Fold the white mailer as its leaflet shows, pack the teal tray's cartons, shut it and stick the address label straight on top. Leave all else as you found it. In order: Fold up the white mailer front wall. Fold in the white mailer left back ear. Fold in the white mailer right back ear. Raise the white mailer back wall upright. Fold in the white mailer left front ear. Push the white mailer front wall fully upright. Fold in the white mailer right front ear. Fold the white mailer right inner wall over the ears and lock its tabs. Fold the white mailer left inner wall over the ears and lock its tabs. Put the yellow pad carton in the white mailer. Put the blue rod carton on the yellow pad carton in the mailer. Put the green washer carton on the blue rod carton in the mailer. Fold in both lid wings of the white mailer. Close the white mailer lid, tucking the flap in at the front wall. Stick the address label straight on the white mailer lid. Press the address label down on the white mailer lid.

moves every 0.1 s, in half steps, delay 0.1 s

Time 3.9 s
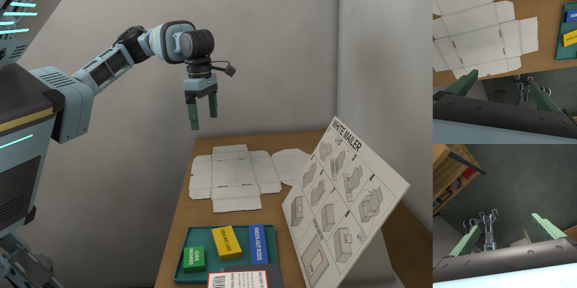C520 R380562344500600500459500409110e306513324 L487573505499600500459499409110e436518562

hold
B501500504
B504502513
B507504525
B511505538
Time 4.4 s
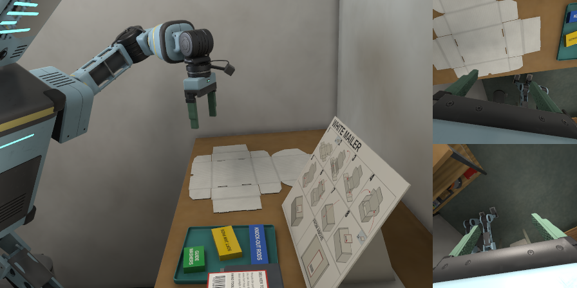C520 R383562345500600500460500408110e309513323 L487573507500600500461500408110e434518564

B514507549
B516508558
B519510566
B520511570
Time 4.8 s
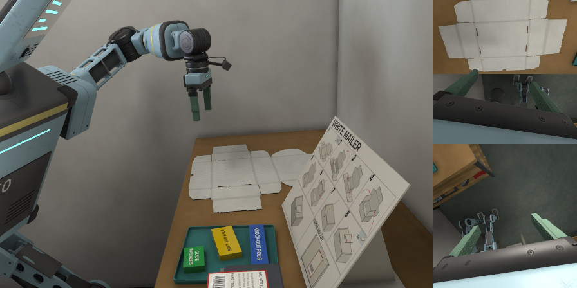C520 R409562354500600500476500403110e335513320 L484573532500600500477499403110e425518576

B521511573
B521511575
B520511573
B519510569
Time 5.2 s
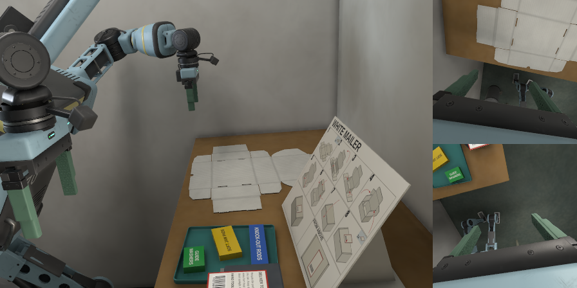C520 R441562374500600500499500400110e376513324 L474573564500600499499499400110e407519594

B517509562
B515508554
B513506545
B509504534
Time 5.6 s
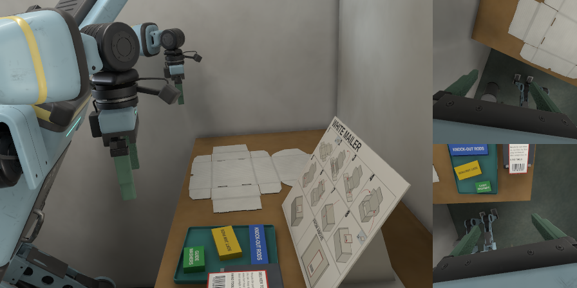C520 R463562395500600500517500402110e410513335 L461573588500600499518499402110e387519605

B506503522
hold
hold
hold
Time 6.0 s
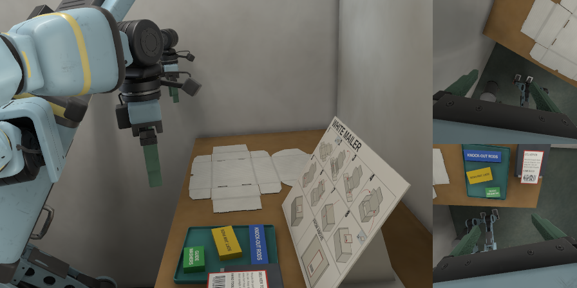C520 R469562402500600500523500403110e422513340 L456573595500600499523499403110e380518608

hold
hold
hold
B500498501
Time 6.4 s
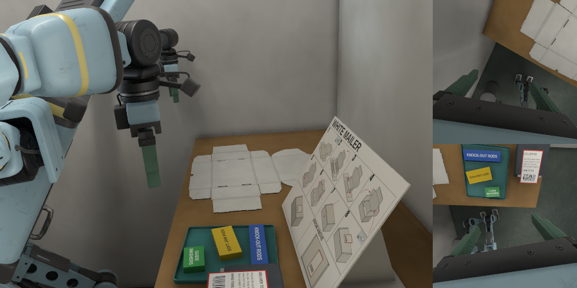C520 R468562401500600500523500403110e422513340 L456573594500600499523499403110e380518608

B502492506
B504484513
B505478517
B505477517
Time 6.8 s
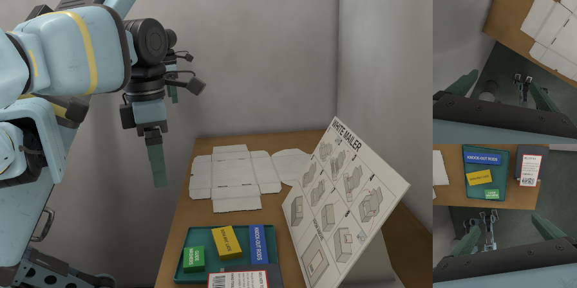C520 R472562400501600500525500403110e426513338 L454573593500600499525499403110e379518605

B504482513
B502490507
hold
hold
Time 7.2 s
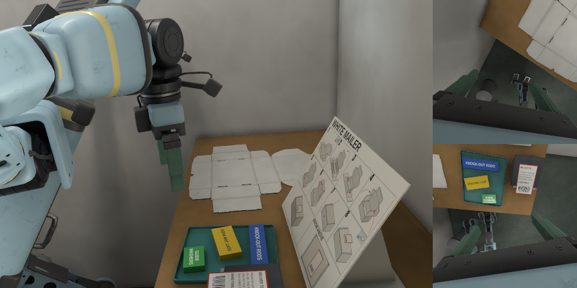C520 R477562397500600500528500404110e434513333 L454573588500600499528500404110e377518598

hold
hold
hold
hold
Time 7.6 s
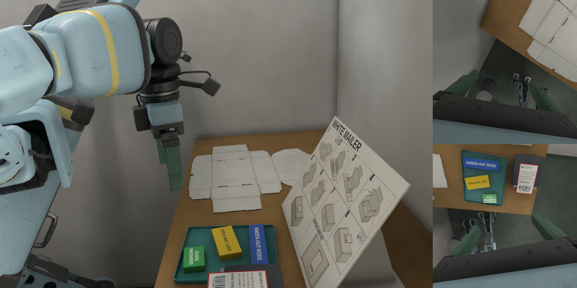C520 R477562397500600500528500404110e434513333 L453573589500600499528499404110e377518598

L497502503
L489506507498498499500
L480510509495496497500
L472516511493496498500e467524510
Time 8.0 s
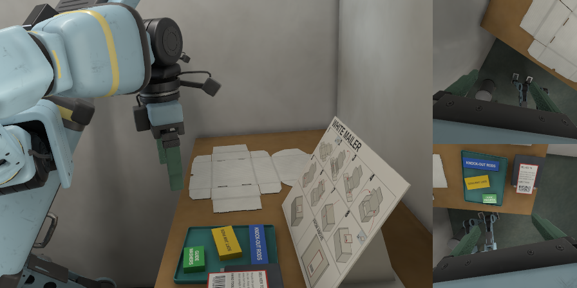C520 R477562397500600500528500404110e434513333 L452574590500600499529499404110e376520599

L466524511491494498500e459530510
L463530507489494497500e454544514
L463538499484496496500e452556514
L467544490482498494500e456568513
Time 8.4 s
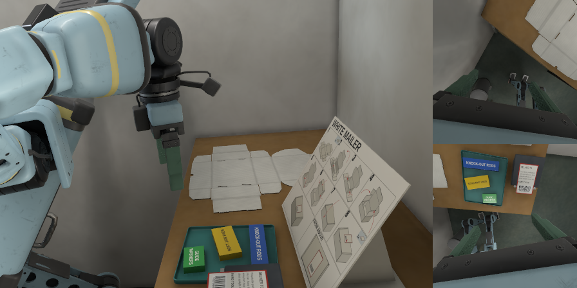C520 R477562397501600500528500404110e434513333 L444579592503599490533490406110e367527602

L471550476482502492500e462580512
L480554462480504493500e469588510
L489552449477508491500e484592504
L498548435477512489500e492592500
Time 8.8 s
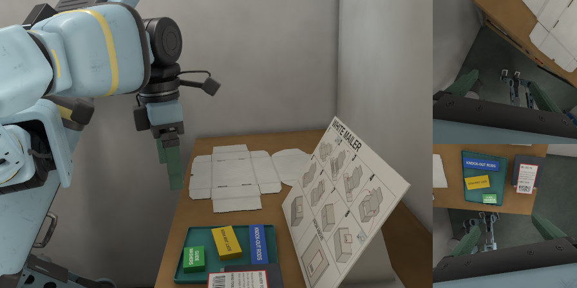C520 R477562397501600500528500404110e434513333 L439589586508597477531476408110e358545604

L508542424479516489500e508594498
L516534414479520489500e524592496
L521522412480522486500e531582492
L519518413483522488500e534576489
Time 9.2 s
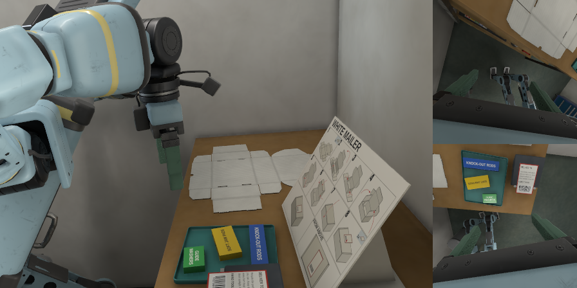C520 R477562397500600500528500404110e434513333 L441599567512590458515456411110e359565604

L518508415484522487500e540564488
L517502421487520489500e540554488
L515498435491518490500
L510496448494514491500
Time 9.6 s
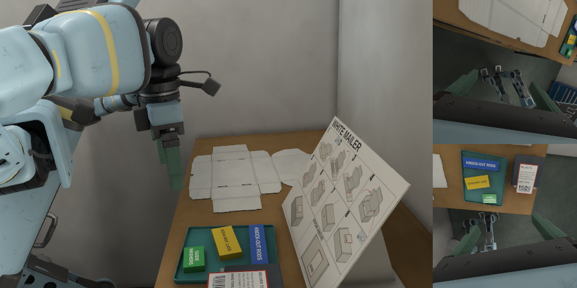C520 R477562397500600500528500404110e434513333 L444601551513584447498447415110e368580602

L505498462494510493500
L503498479497506497500
L502498493
hold
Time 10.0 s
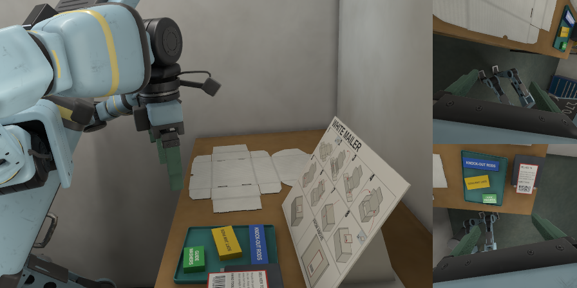C520 R477562397500600500528500404110e434513333 L446600542512582444488445417110e373585600

hold
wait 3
R499500502502502501500
R498502507507508502500
R499504511511512501500
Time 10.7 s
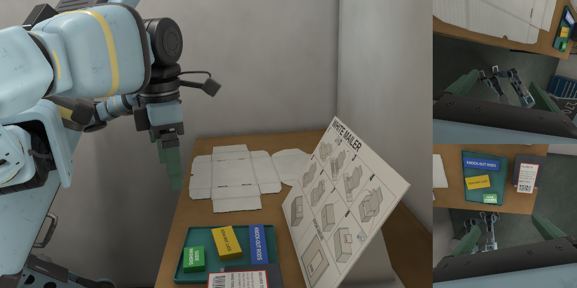C520 R477562398500600501527501404110e434513333 L446600543512582444489445418110e373585600

R497504513514516505500e494508493
R496502517518522506500e492510492
R496500524523526509500e493516489
R495500528526530512500e495522487
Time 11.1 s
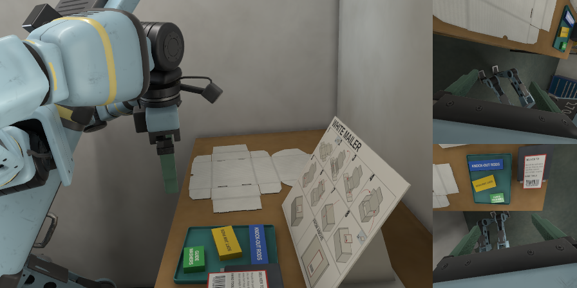C520 R476563401497599514512514402110e433515331 L446600543512582444489445418110e373585600

R496498534528536514500e495524487
R497494538533540516500e494528485
R500490541536542522500e496532483
R500484543540546527500e496536484
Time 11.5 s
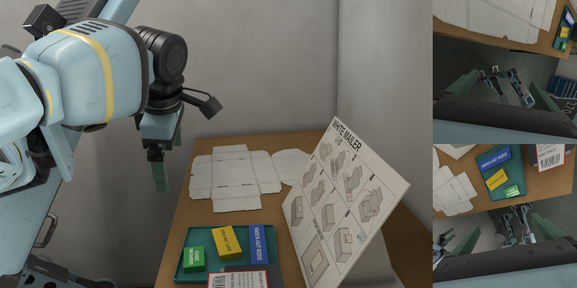C520 R475562409493592538482536409110e432520328 L446600543512582444489445418110e373585600

R503478547541548533500e496540484
R508470548543550539500e500542485
R512464547545550547500e503544487
R516458546546550552500e505548488
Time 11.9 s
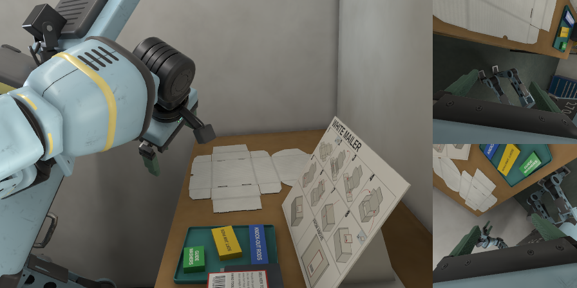C520 R476558418491576564446550433110e431529325 L446600543512582444489445418110e373585600

R521452542548548558500e506548490
R528446538547546565500e513550495
R533444535547542573500e516548496
R539444532548538579500e518552498
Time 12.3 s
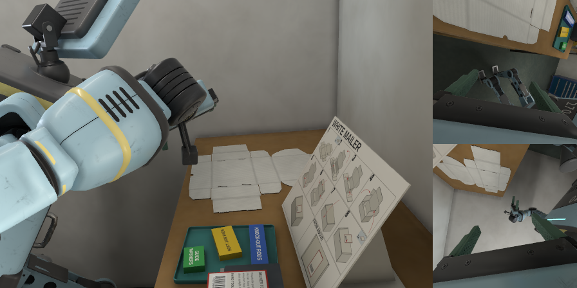C520 R482545428493539592406527482110e433539323 L446600543512582444489445418110e373585600

R546446526548534585500e521550501
R550448520549528589500e526546504
R556454517548524593500e527546508
R560462516545518596500e532544511
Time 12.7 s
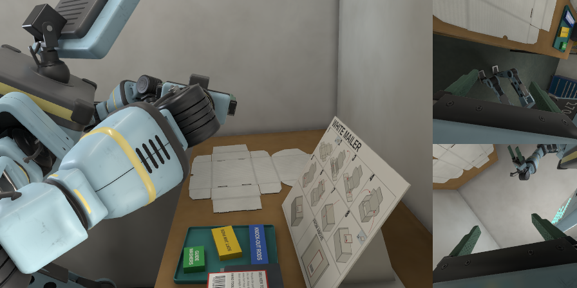C520 R492534433504501600407464504110e438550323 L446600542512582444489445417110e373585600

R564472517545512598500e534542514
R565484519543508598500e538534519
R563496521539504598500e536530520
R562504524539500598500e539528523
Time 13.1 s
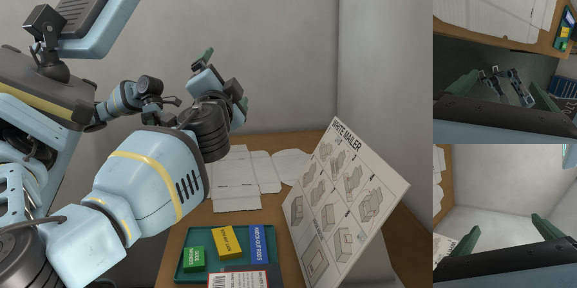C520 R506529437522477595457410488110e445559327 L446600542512582444489445417110e373585600

R559516531537498598500
R554526536532496595500
R547532540530496594500
R540542544527496590500
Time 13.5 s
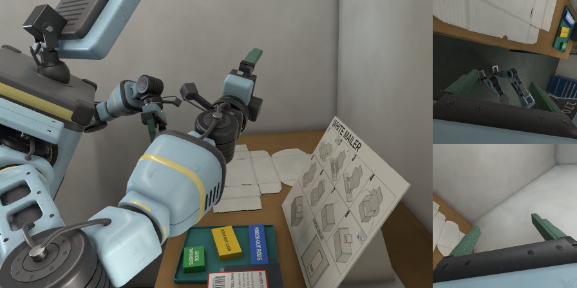C520 R519533444538474589528412462110e454564333 L446600543512582444489445417110e374585600

R532548548524496587500
R524552548518496582500e537500532
R516554548515498577500e534492531
R510556547512500573500e532494529
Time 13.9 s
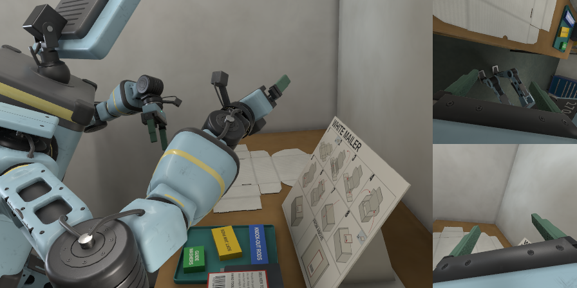C520 R526543454549488587575455452110e463566339 L446600543512582444489445417110e373585600

R505556544509502568500e530496530
R500554541507502562500e527492526
R495552536504504559500e525490525
R493550531502504551500e523488525
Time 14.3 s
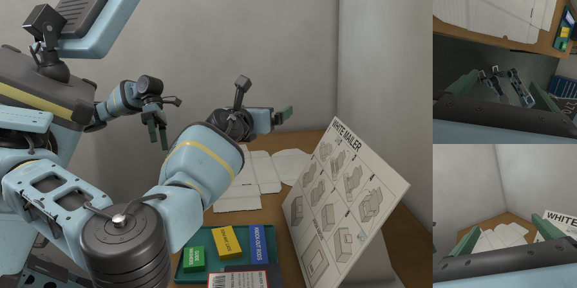C520 R527554463551505586586496449110e470565346 L446600543512582444489445417110e373585600

R490546527501504545500e520486524
R489540523500506539500e518488522
R490534519498506533500
R491530515497504528500
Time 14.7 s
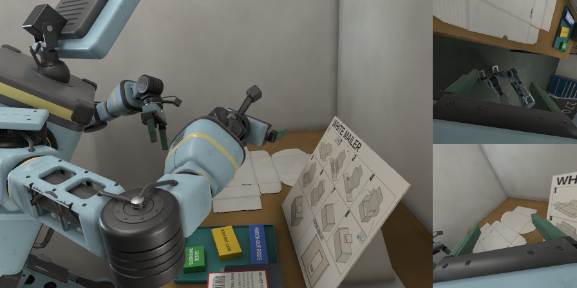C520 R525565470549523584579530446110e474562351 L446600542512582444489445417110e373585600

R492524510497504521500e509492510
R492518508500504516500e506492507
R495510505500502510500
R499504502499500504500
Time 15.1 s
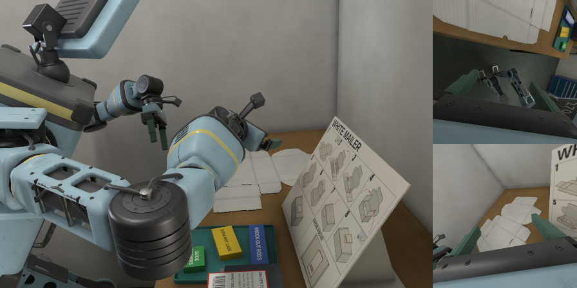C520 R523570472547531582572540443110e476561353 L446600543512582444489445417110e373585600

R500502500
hold
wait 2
R495520520490506511500 L516508500506504500482
R489542540480512519500 L533514500513508501465
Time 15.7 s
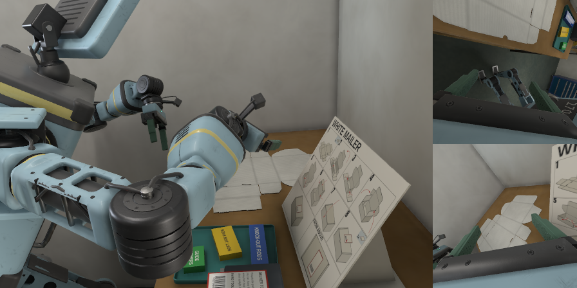C520 R523571473547532582571542443110e476561354 L446600543512582444489445418110e373585600

R489550548477514522500 L539516500515508500500
R489550546477514524500 L537514499516508500465
R484548543477514524500 L536514497516508500500
R484548543477512522497e530490577 L537514499516508500476
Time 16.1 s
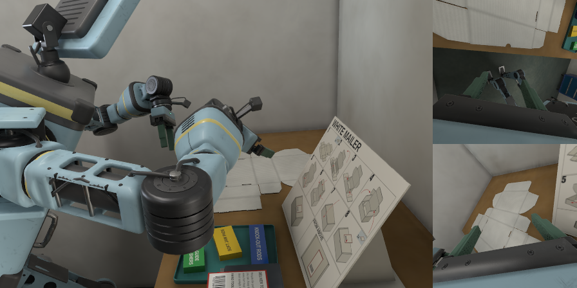C520 R521581482547553571558543430110e484562367 L454603542508587452484454413063e386589597

R484548545477512522500e526486580 L537516501516510500500e551496489
R486548545477514522500e523490583 L537516501516510500478e546482495
R486546545477514524500e517494584 L537514499516508500500e543478498
R484546545477514524500e511496586 L535514500516508500481e542478496
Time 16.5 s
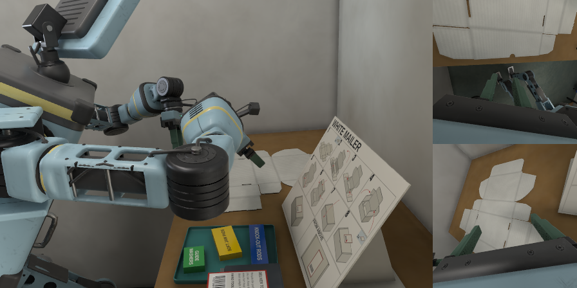C520 R517592492542572555543538418107e490560385 L462607542505593463477465409025e397588595

R484546543477514522500 L531516500516508500500e539486490
R484544543479512522500 L527518501515508500492e533486492
R484546543479512524500 L523518500515508500500e528480495
R484546541477514524500 L516518500516508500500e524480496
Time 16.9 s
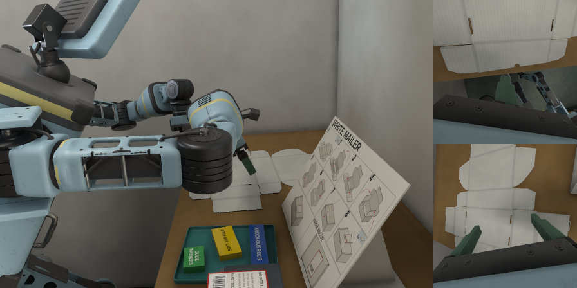C520 R514602502533587538528530409107e492559404 L469611542502597474471476407000e405584593

R486542534477514522500 L511520501516508500500e519488495
R488542528479512522500 L506522500516508500500
R494540516479512522500 L504522499515510500500
R498540509477514522500 L501522498515510500500e515494494
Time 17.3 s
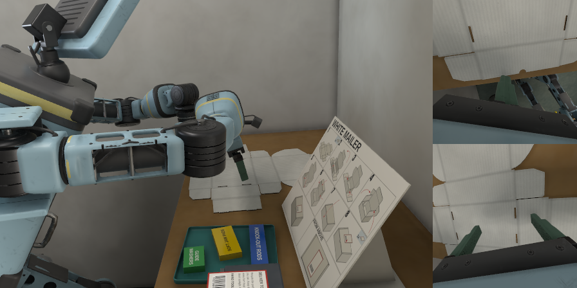C520 R511612510518596519513517402107e489561423 L472615542501599487465488407000e410582592

R499540504477514522500 L500524500516508500500e514484499
R499536502481512521500 L500522500515508500500e514488497
R500520500489508513500 L500512500508504500500
hold
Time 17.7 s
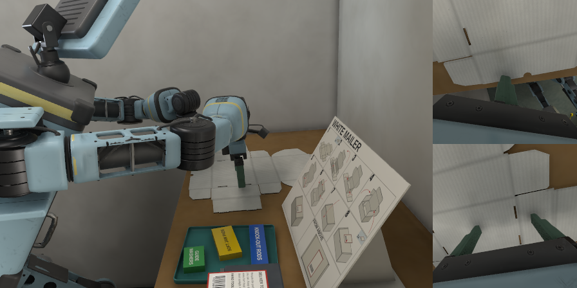C520 R511621511502600502502502400107e483563438 L472620542500600498459498409000e413580591

hold
hold
R500502500
R500506500
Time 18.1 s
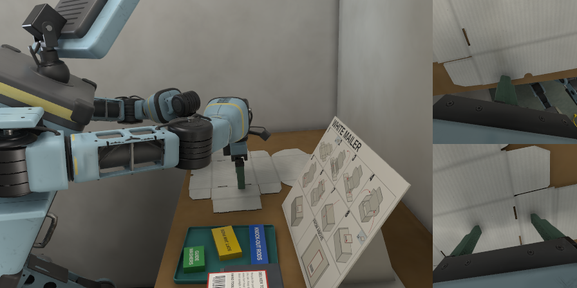C520 R510621511500600500500500400107e482564439 L472621542500600500459500409000e413580591

R500510500
R500514500
R500518500
R500522500
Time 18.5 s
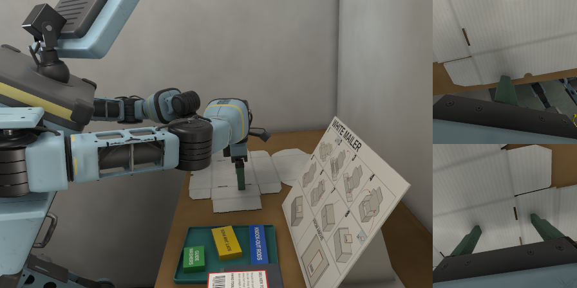C520 R510622511500600501500501400107e482564439 L472620542500600499459500409000e413580591

R500528500
R500534500
R500536500
hold
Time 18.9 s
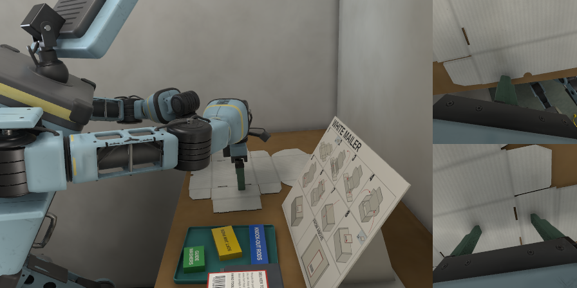C520 R510622511501600501500501400107e482564440 L472620542500600500459500409000e413580591

hold
R500538500 L502504501
R500540500 L502506501
L505508503
L505510503
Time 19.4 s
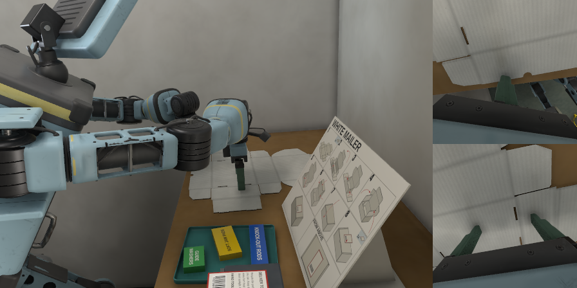C520 R510622511501600501500501400107e482565440 L471621542500600500459500409000e413580591

L504510501
L502510501
L503510503
L505508503
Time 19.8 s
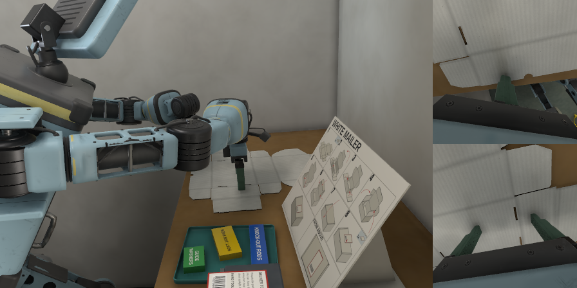C520 R510622511501600501500501400107e482565440 L471623542500600500459500409000e413581591

L505508503
L502510501
L503504503
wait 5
L496500501
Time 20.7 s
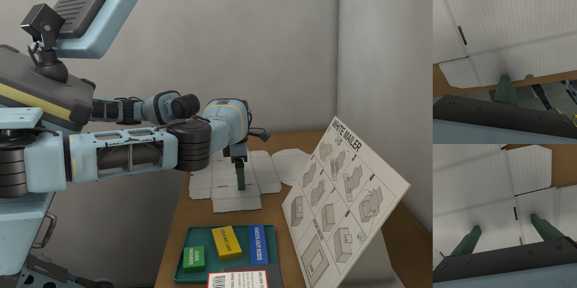C520 R510622511501600501500501400107e482565440 L471623542500600499459500409000e413581591

L484496502
L467496502
L457500502
L471508501
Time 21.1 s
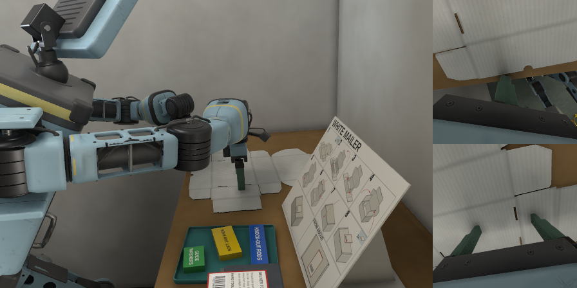C520 R510622511501600501500501400107e482565440 L467622542500600500459500409000e410581592

L492514502
L502512501
hold
hold
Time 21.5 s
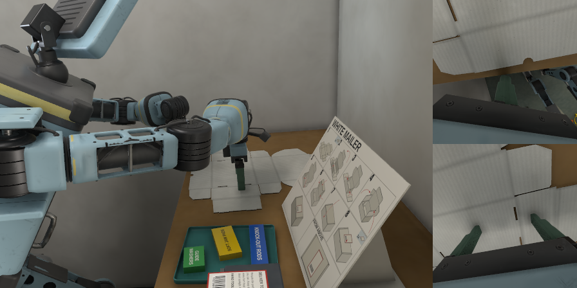C520 R510622511501600501500501400107e482565440 L463624542500600500459500409000e407581594

hold
hold
L505504503
L507504504
L509504504
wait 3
